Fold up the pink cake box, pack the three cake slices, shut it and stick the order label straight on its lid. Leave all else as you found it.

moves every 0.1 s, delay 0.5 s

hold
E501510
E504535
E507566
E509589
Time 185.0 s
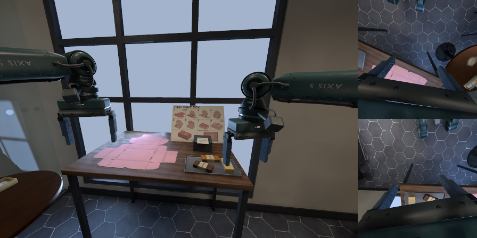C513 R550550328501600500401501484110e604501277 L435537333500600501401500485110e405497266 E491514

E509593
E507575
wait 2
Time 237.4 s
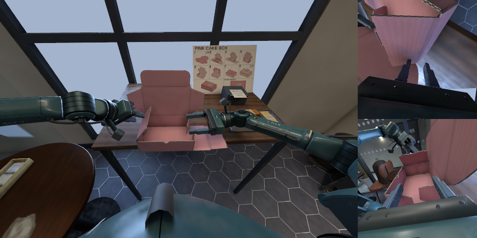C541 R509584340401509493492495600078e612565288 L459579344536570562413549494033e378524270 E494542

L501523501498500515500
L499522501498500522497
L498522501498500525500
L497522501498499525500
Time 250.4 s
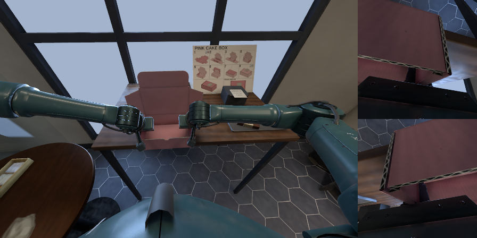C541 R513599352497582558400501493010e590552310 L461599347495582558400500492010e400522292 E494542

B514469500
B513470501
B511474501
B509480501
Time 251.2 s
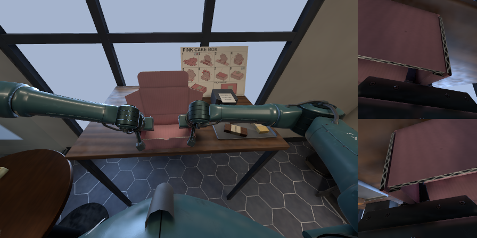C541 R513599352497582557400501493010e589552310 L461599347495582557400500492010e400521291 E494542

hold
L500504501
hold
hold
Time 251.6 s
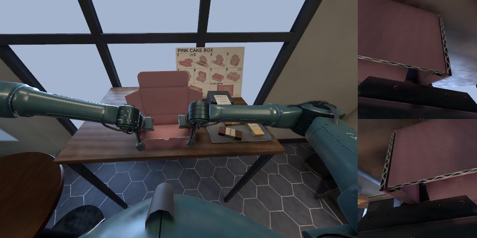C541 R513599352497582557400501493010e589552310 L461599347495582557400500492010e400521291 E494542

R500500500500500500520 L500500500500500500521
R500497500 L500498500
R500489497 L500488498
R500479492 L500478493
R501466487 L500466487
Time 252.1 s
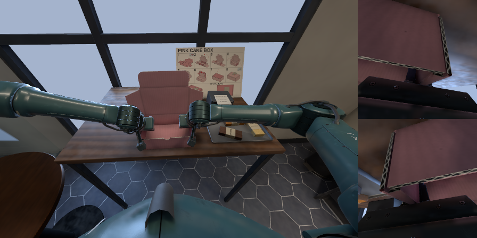C541 R514599352497582557400501493010e589552310 L461599347495582558400499492009e400522292 E494542

R503460484500502501500 L500459484500499498500
R513466485496510508500 L498464486499494492500
R524476489492519515522 L495472490498488485500
R534489494488529522500 L494480494497482479500
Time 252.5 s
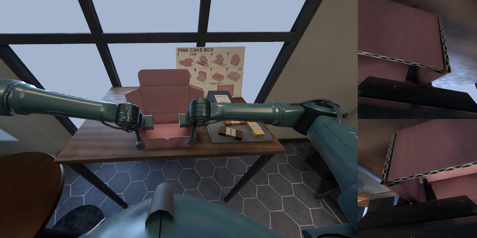C541 R514596351497582557400501493030e590550310 L461596346495582557400499492013e400520291 E494542

R538498496485536526500 L493486497497478475500e477506480
R539503498483541527500 L492488498497477472500e477509478
R535506498482542525500 L492488497497477472500
R533508498481542523500 L491488497496477473500
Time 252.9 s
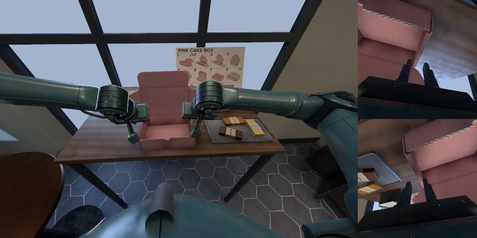C541 R518581345496584554400492504030e593544309 L460580340498582557401508486030e395513285 E494542

R533510498480542521500 L491488498495478473500
R533511499479542519500 L491490498494478473500
R532512499477544517500 L489491498492478473500
R529512498478540514500 L488492499489479474500
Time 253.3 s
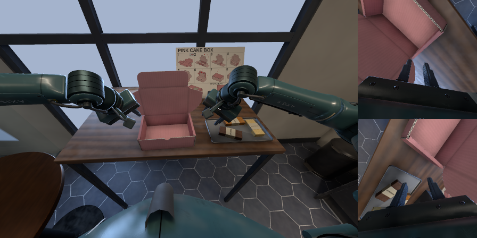C541 R534580343487591539428465560052e608546298 L457573338513583555421542455030e385515275 E494542

R525510499482533511500 L487492499486480474500
R515506499489520507500 L487492499486480474500
R505502500 L488493499486480474500e491506480
L487493499486480474500
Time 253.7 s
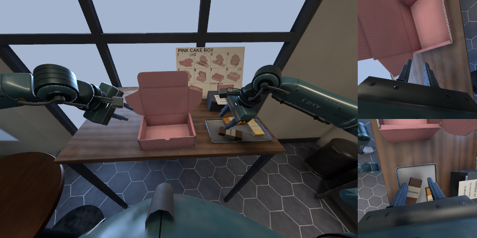C541 R549584342477595521493477597052e619548286 L453568337528579555465562430030e376521265 E494542

L487493499486480474500
L489494499488483477500
L491495500490486481500
L495498500494492490500
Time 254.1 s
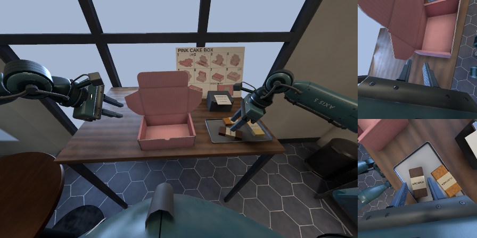C541 R557588341469594511534501594052e623548280 L447564336543575550513550414030e371526256 E494542

hold
L500500500500500500500
hold
R500503499 L500500500
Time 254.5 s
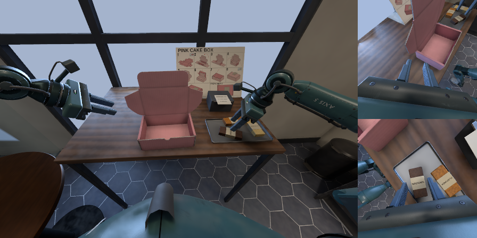C541 R557588341469595511534500594052e623548280 L442561336556566550551521416030e368530248 E494542

R502514499
R503525499
R503525499
R501519499
R500511500
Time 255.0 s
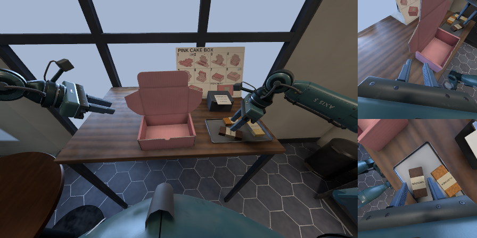C541 R557588341469595511534500594052e623548280 L441560336557565550556514418030e367531246 E494542

R500505500
hold
hold
R500500500500500500497
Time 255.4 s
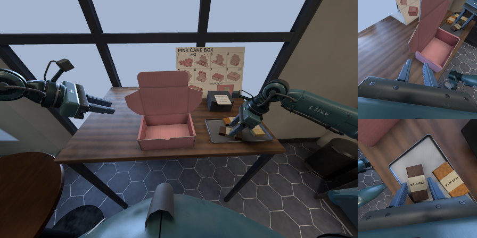C541 R558596341469595510534500594052e624550278 L441560336557565550556515418030e367531246 E494542

R500500500500500500496
hold
R500500500500500500497
hold
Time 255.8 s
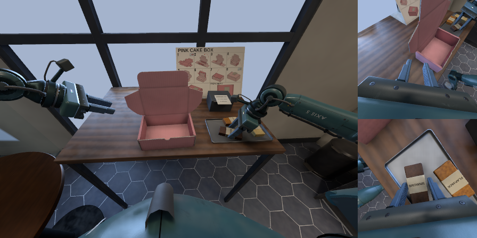C541 R558599341469595511534500594052e624551278 L441560336557565550555515418030e367531246 E494542

R500500500500500500497
hold
hold
hold
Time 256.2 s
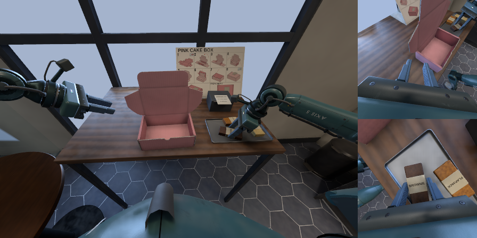C541 R558599341469595511534500594048e624551278 L441560336557565550555515418030e367531246 E494542

hold
R500500500500500500497
R500500500500500500496
R500500500500500500508
hold
hold
R500500500500500500508
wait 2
R500488500
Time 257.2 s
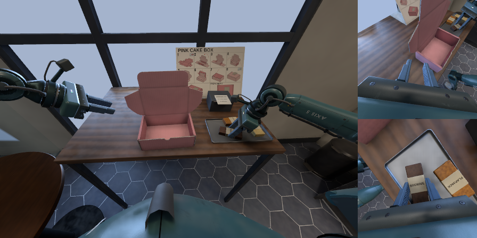C541 R558599341469595511534500594040e624551278 L441560336557565550555515418030e367531246 E494542

R497474500500502500500e500491503
R487465500500511500500
R476463499500520500500
R466468498499526500500
R459475498499530500500
R453484497499533500500
R450491497500533500500
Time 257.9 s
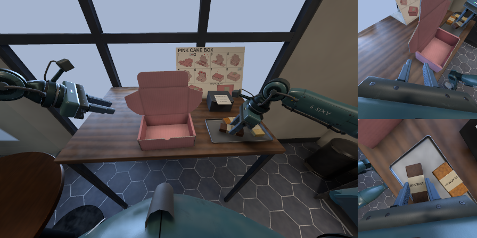C541 R558594341469595511535500594039e624549278 L441560336557565550555515418030e367531246 E494542

R447495498500529500500
R445497498499524501500
R444499499499518501500
R443501499500513500500e442495529
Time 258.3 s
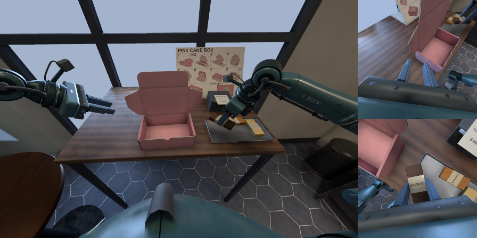C541 R541579340478595523571500570039e617548288 L441561336557565550555515418030e367531246 E494542

R442502499500511500500
R441502500500510501500
R441502499500509501500e440491512
R445502499500508500500e444483507
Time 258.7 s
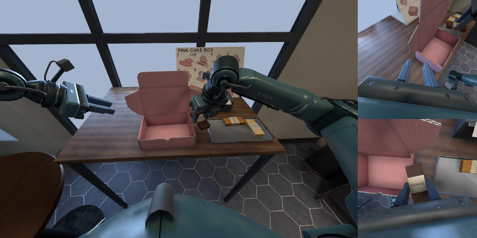C541 R518577339489595530593500536039e597548306 L441561336557565550555515418030e367531246 E494542

R455503499500506500500e455488502
R467503500500504501500
R483504500500502501500
R495503500500501501500
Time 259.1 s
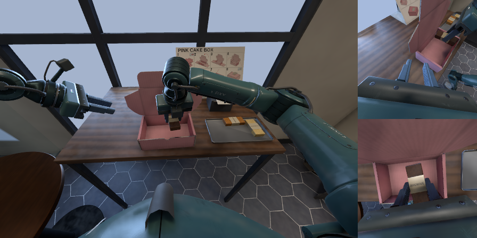C541 R492578339494595531598500519039e570546317 L441560336557565550555515418030e367530246 E494542

hold
hold
hold
R501517501
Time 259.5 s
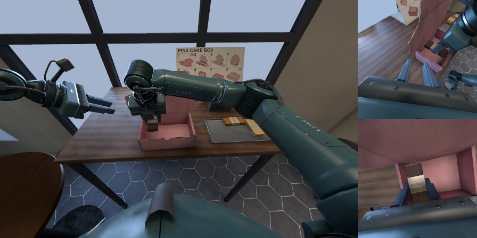C541 R474579339497595532599499511039e550542318 L441561336557565550555515418030e367531246 E494542

R502533502
R501538501
R500534500
R500526499
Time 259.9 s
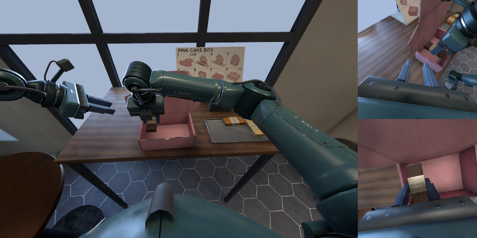C541 R473580339497595532599500510039e549542318 L441561336557565550555515418030e367531246 E494542

R500517499
R500508500
R500504500500500500510
hold
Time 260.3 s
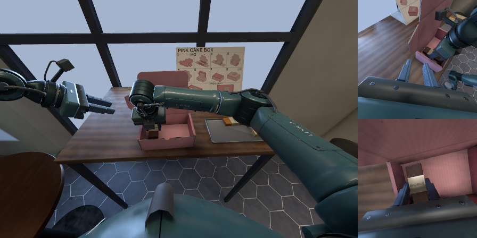C541 R474593339497595532599500510039e550548318 L441561336557565550555515418030e367531246 E494542

hold
hold
hold
hold
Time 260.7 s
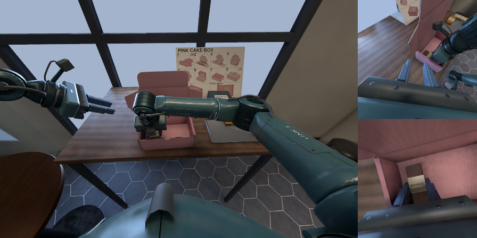C541 R474599339497595532599500510040e551552317 L441560336557565550555515418030e367531246 E494542

R500485500
R501469500
R503458500500499500500
R509455500500498499500
R526465498499495499500
R544480497498491499503
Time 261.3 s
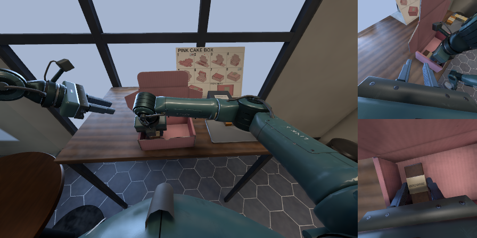C541 R474600339497595532599500510049e551553317 L441561336557565550555515418030e367531246 E494542

R557492497498487499500
R562499497498485499500
R565503501498479498500
R563505507497473498500
